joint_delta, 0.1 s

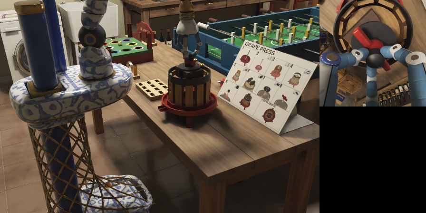R joints 28 12 -2 114 -1 52 44, 402 -200 270, 2 -3 -100, 28 -96 3, 22, tips 0 -15 144, 18 11 146, -18 8 145. Torso joints 581. Base. Camera -336 -1342 707, 41 79 -45, 88 -48 -4

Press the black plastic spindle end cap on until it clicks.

R499498500499499503502499t500499500i501500500m499500500 B500500500
